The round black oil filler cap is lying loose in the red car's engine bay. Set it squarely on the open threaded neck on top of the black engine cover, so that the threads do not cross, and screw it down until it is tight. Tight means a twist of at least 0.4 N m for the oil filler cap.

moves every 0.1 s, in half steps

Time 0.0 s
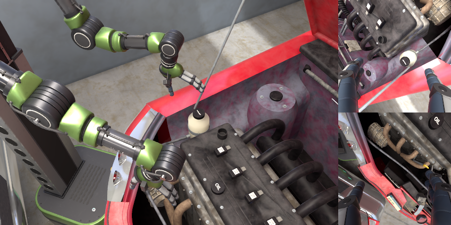C551 R472735358500600500594500466126t500425646i512574647m488574647e412649381 L502734467545588484418548530126t500575645i512426647m488426647e410682501

R496496501 L498498502t500499500i500501500m500501500
R500496500499500496500 L499494496500504500500t500491500i500509500m500509500
R509496496496500489500 L502488488498510500500t500488500i500512500m500512500
R520494492492500480500 L507478477496520499500t500489500i500511500m500511500
R529488488488500471500 L511468466496530499500t500489500i500511500m500511500
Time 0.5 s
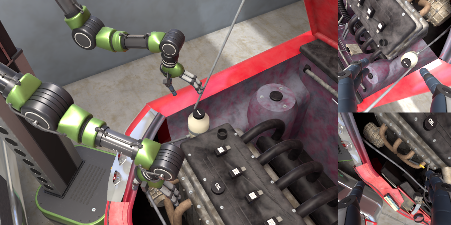C551 R474734357506600498594493466126t500425646i512574647m488574647e410651382 L503733465544588480420548535107t500563646i512439647m488439647e411681501

R535476487485500462500 L516456452495542497500t500489500i500511500m500511500
R538460485483500454500 L520446441493552496500t500489500i500511500m500511500
R535436487479500445500 L526434426493564494500t500489500i500511500m500511500
R527412489476500438500 L529420410491574492500t500496500i500503500m500503500
R515384495475500434500 L531408398490586488500t500483499i500513500m500513500
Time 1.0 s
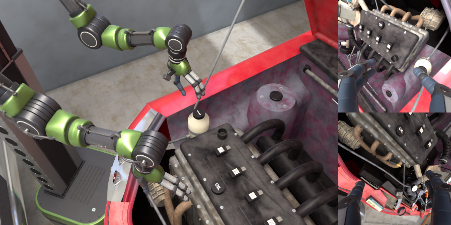C551 R483724354540590485585457469126t500425646i512574647m488574647e396667388 L508720450534585459442553561080t500549646i512452647m488452647e418677496

R502360498473500431500 L535398389491594484500t500498500i500502500m500502500
R489344504475500434500 L536392387492600480500t500485498i500512499m500512499
R480336508475500435500 L534390385492602478500t500505500i500497500m500497500
R473334511476500440500 L531390388495602474500
R471334512477500442500 L529390390498602471500
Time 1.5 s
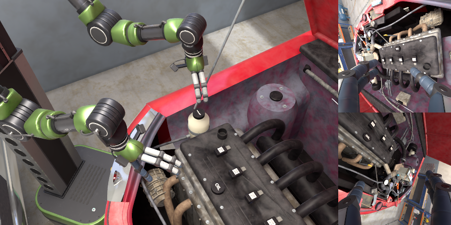C551 R481692355574561471557421480126t500425646i512574647m488574647e377679395 L514699427509579439501561579071t500544646i512456647m488456647e432666486

R469336512479500445500 L528390395503600468500
R467338512480500447500 L527392397505600466500
R467342512480500449500 L526394403508598463500
R469346512480500449500 L525394407510598461500
R471348512480500449500 L525396411513596458500
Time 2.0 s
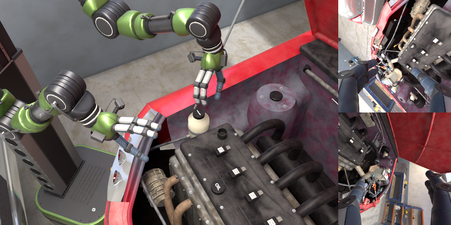C551 R476659357590526465525404492126t500425646i512574647m488574647e368683398 L520678406487582445565549558075t500546646i512455647m488455647e444649473

R471348512480500449500 L526396414515594456500
R469350512480500449500 L524398415518592455500
R469354514480500449500 L523400421520588453500
R467362513482500451500 L519406426522580455500
R467372513483498456500 L516412434521572457500
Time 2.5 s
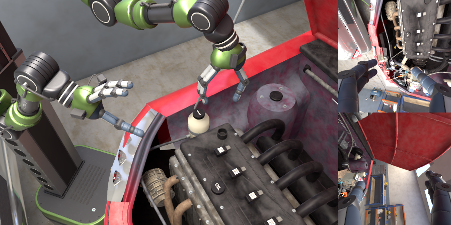C551 R470630359593490464491401505126t500425646i512574647m488574647e365684400 L525659390485593466598519510075t500546646i512455647m488455647e449627460

R467386513484498460500 L512422443520562461500
R469400514485500462500 L508432451518554465500
R470416514487500467500 L506444460514544470500
R475430513489500473500 L504452470511534476500
R481450510492500482500 L502466482510524484500
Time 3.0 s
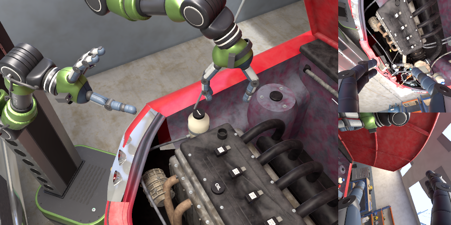C551 R465611361588466467469406514126t500425646i512574647m488574647e364684400 L527647381497598481597499477075t500546646i512455647m488455647e448613452

R488470508
L498490498
hold
R499498504500500498500
hold
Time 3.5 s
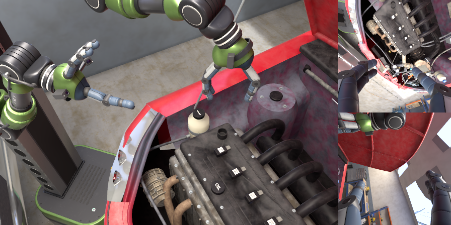C551 R464608361587463467466407515126t500425646i512574647m488574647e364684400 L528645380498599483596497473075t500546646i512455647m488455647e448609451

hold
R497498504
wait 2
R497498504 L494498507
R497496505 L492496509
hold
